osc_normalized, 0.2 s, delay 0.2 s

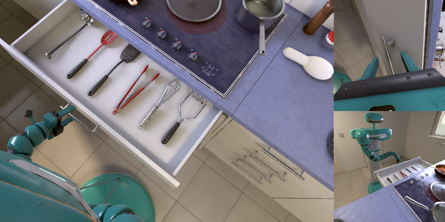R 294 358 37, 83 0 -55, 55 0 83, 62. Camera 248 -109 1054, 29 15 -94, 61 -79 6

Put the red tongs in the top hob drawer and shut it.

[-0.001, 0.002, -0.002, 0.000, 0.000, 0.000, 1.00]
